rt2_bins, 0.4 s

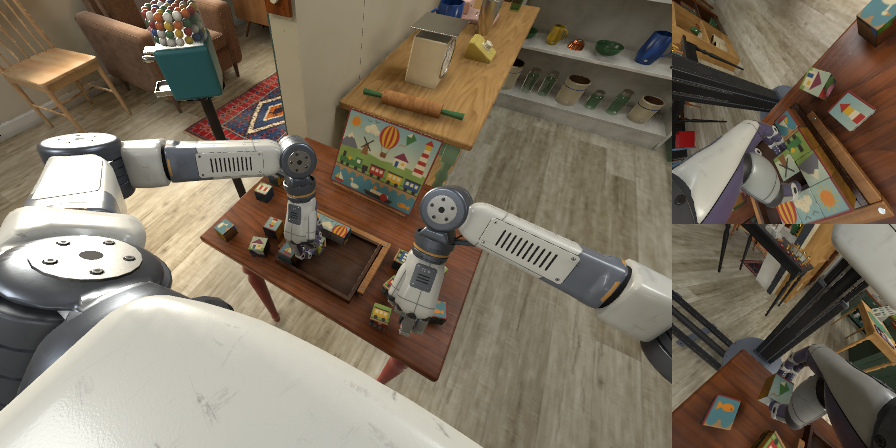R 344 9 89, 0 0 -100, -99 -15 0, 33, tips 15 21 124, 24 69 125, 6 70 125, -10 43 56, -22 42 51. L 404 287 49, 36 -23 -90, 93 12 35, 48, tips 15 -15 124, 23 -78 125, 6 -78 125, -10 -40 66, -21 -40 59. Camera 111 39 629, 50 31 -81, 53 -85 0

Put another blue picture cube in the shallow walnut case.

0 141 150 136 127 128 34 206 128 128 128 128 128 128 128 128 128 128 128 128 128 128 128 141 128 129 128 128 128 130 128 128 128 129 129 129 128 128 128 128 128 128 128 128 128
